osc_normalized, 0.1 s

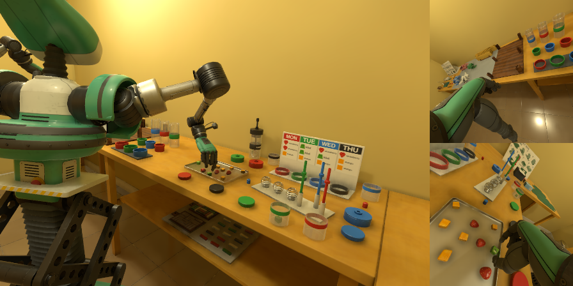R 356 -444 47, -1 -1 -100, -72 -70 1, 19, tips 15 23 124, 15 71 125, 6 43 74, -10 40 66, -22 39 59. L 378 382 340, 0 0 -100, -100 0 0, 96, tips 15 12 123, 21 -106 124, 4 -106 125, -13 -107 122, -28 -104 102. Base. Camera -580 -591 408, 96 13 -25, 15 -99 5

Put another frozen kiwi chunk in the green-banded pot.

[-0.007, 0.000, -0.051, 0.011, -0.008, 0.013, 0.68, -0.006, -0.011, 0.000, -0.001, 0.011, 0.000, 0.000, 0.000, 0.000, 0.000, 0.000, 0.000, 0.000, 0.000, 0.000, 0.000, 0.000, 0.000, 0.000, 0.000, 0.000, -1.00, 0.000, 0.000, 0.000, 0.000, 0.000, 0.000, 0.000, 0.000, 0.000, 0.000, 0.000, 0.000, 0.000, 0.000, 0.000, 0.000, 0.000, 0.000]
